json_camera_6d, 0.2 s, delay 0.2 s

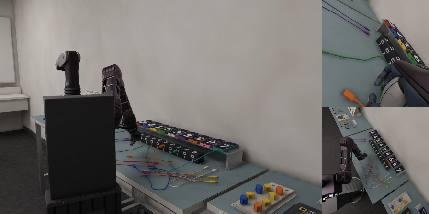R -164 226 1599, -1 99 17, 20 -16 97, 8, tips 14 25 91, 15 54 92, 6 36 62, -8 34 55, -18 33 50. Base. Camera 569, 1 -99 -17
{"arm": {"position": [-0.164, 0.226, 1.599], "rotation": [-0.979, -0.040, 0.199, 0.203, -0.164, 0.965], "gripper": 0.008, "thumb": [0.014, 0.025, 0.091], "index": [0.015, 0.054, 0.092], "middle": [0.006, 0.036, 0.062], "ring": [-0.008, 0.034, 0.055], "little": [-0.018, 0.033, 0.050]}, "base": [0.000, 0.000, 0.000]}

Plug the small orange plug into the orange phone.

{"arm": {"position": [-0.164, 0.259, 1.605], "rotation": [-0.974, -0.045, 0.221, 0.226, -0.162, 0.961], "gripper": 0.008, "thumb": [0.014, 0.024, 0.091], "index": [0.014, 0.054, 0.092], "middle": [0.006, 0.036, 0.062], "ring": [-0.008, 0.034, 0.055], "little": [-0.017, 0.033, 0.049]}, "base": [0.000, 0.000, 0.000]}
